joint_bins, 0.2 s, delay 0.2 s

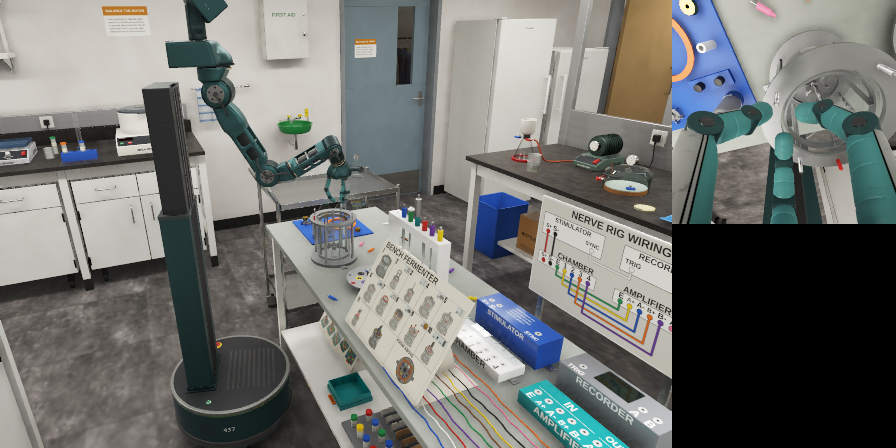R joints 7 21 99 36 -99 128, 512 12 233, -1 0 -100, -53 -85 1, 26, tips 0 -21 153, 18 10 152, -19 11 153. Torso joints 836. Base. Camera 252 -1790 875, 12 92 -38, 99 -14 -2

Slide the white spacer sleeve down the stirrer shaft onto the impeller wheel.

109 132 105 120 154 132 45 128 128 128 128 128 128 128 128 128 128 128 128 128
